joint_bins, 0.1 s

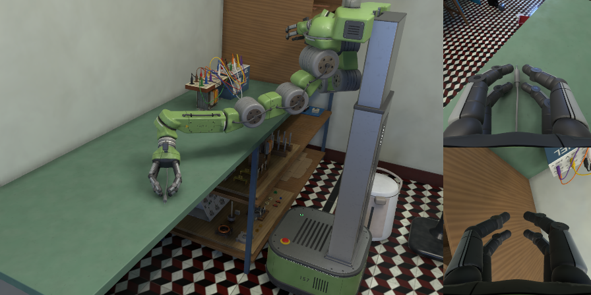R joints 48 -27 83 108 153 128 52, 415 -451 322, 79 -41 -46, 55 81 21, 22, tips 18 -19 146, 18 19 147, -18 19 147, -18 -19 147. L joints 47 36 29 31 100 97 -43, 370 786 28, -41 67 -61, 86 52 0, 14, tips 18 16 146, 18 -14 146, -18 -15 146, -18 16 146. Torso joints 582. Base. Camera -301 1700 742, 41 -80 -44, -88 -47 3

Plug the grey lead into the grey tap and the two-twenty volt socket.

128 128 128 128 128 128 128 44 128 128 128 128 128 128 128 128 128 128 128 128 128 128 128 128 128 128 128 44 128 128 128 128 128 128 128 128 128 128 128 128 128 128 128 128
